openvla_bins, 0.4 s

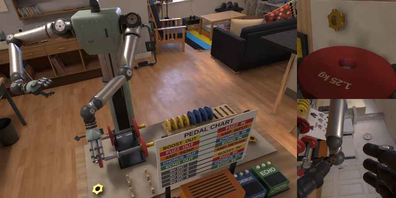R -591 -64 1210, 98 2 -22, -12 -81 -58, 45, tips 0 -32 145, 23 31 146, 0 31 146, -23 31 147. L -264 296 1071, 25 97 1, -22 4 98, 115, tips 0 69 145, 23 -77 145, 0 -64 148, -23 -83 144. Base. Camera 980, -8 -81 -59

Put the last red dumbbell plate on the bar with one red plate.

128 128 128 128 128 128 92 128 128 128 128 128 128 128 128 128 128 128 128 132 146 138 127 128 127 204 128 128 128 128 128 128 128 128 128 128 128 128 128 128 128
